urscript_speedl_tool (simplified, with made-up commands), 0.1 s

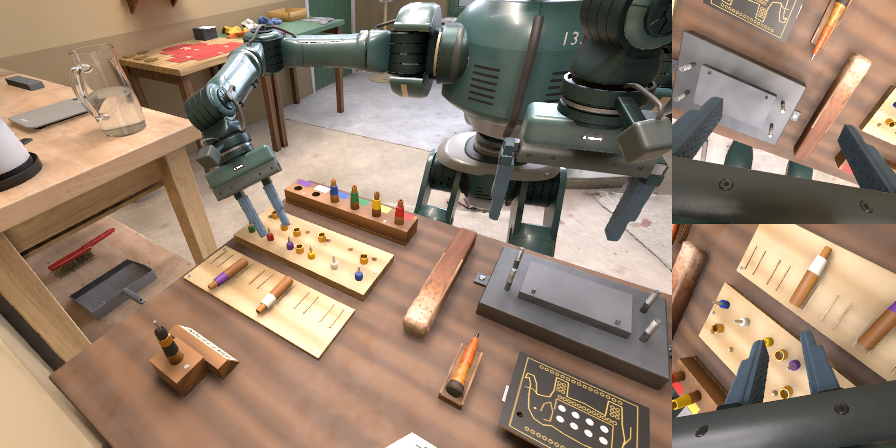R -125 366 477, 40 82 -40, -91 33 -24, 31. L 236 255 327, 0 100 0, -93 0 37, 110. Base. Camera 455, -3 61 79, 100 5 0

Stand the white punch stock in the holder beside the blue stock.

right: speedl(in_tool([0.096, 0.031, 0.080, -0.46, -0.74, 0.92]), a=5)
right: rq_move(182)
left: speedl(in_tool([0.000, 0.000, 0.000, 0.00, 0.00, 0.00]), a=5)
left: rq_move(0)
set_base([0.000, 0.000, 0.00])
